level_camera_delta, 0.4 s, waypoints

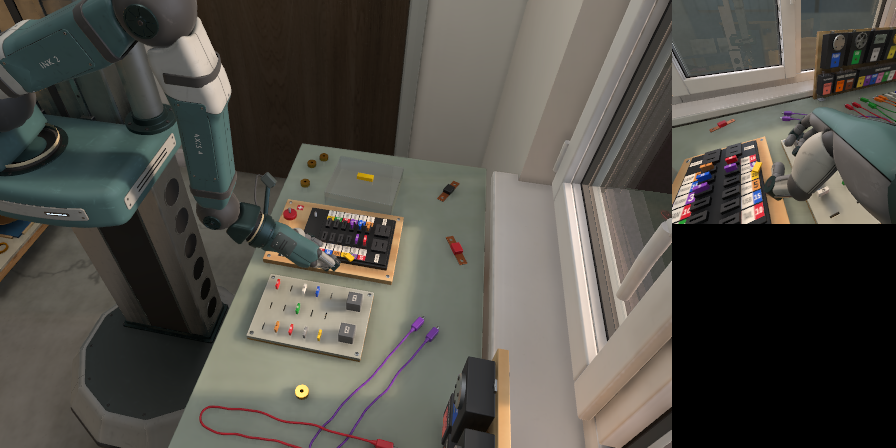R -20 748 619, 55 71 45, 63 0 -78, 17, tips 17 24 107, 17 70 107, 7 43 74. Base. Camera 1533, 0 73 68, 100 1 0

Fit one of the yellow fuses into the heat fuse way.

R503519498500500500501t500500500i500501500 B500500500
